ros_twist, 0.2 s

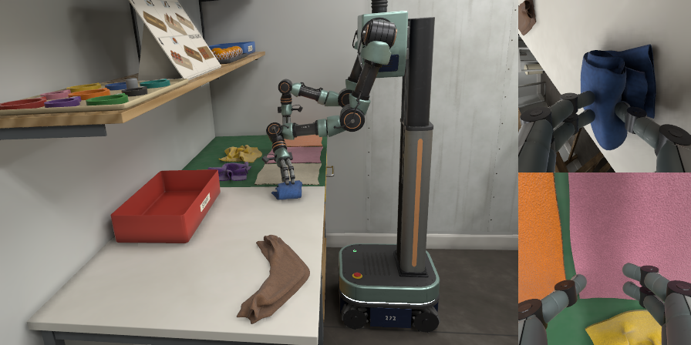R 483 -234 107, 0 0 -100, -1 100 0, 40, tips 0 -29 146, 12 28 147, -12 28 147. L 423 363 45, -26 66 -71, 26 -66 -71, 21, tips 0 20 146, 12 -19 147, -12 -18 147. Base. Camera 243 1912 630, 18 -93 -32, -98 -16 -7

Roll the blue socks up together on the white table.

right_twist: {linear: {x: 0.000, y: 0.000, z: 0.000}, angular: {x: 0.00, y: 0.00, z: 0.00}}
right_gripper: {position: 0.039}
right_thumb: {thumb_x: 0.000, thumb_y: 0.000, thumb_z: 0.000}
right_index: {index_x: 0.000, index_y: 0.000, index_z: 0.000}
right_middle: {middle_x: 0.000, middle_y: 0.000, middle_z: 0.000}
left_twist: {linear: {x: 0.000, y: 0.000, z: 0.000}, angular: {x: 0.00, y: 0.00, z: 0.00}}
left_gripper: {position: 0.024}
left_thumb: {thumb_x: 0.000, thumb_y: -0.008, thumb_z: 0.001}
left_index: {index_x: 0.000, index_y: 0.007, index_z: 0.000}
left_middle: {middle_x: 0.000, middle_y: 0.010, middle_z: 0.002}
cmd_vel: {linear: {x: 0.000, y: 0.000}, angular: {z: 0.00}}
